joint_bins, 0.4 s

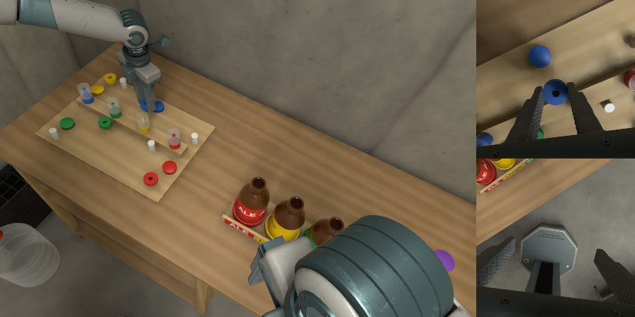R joints 104 18 -80 117 -72 96 -79, 442 -4 389, 0 0 -100, 0 -100 0, 128. L joints 64 92 -89 92 90 -66 24, 396 705 88, 0 0 -100, 41 -91 0, 38. Torso joints 801. Base. Camera 334 -5 848, 28 48 -83, 92 -37 10

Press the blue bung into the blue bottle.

128 128 128 128 128 128 128 255 139 115 145 141 120 99 155 56 128 128 128 128
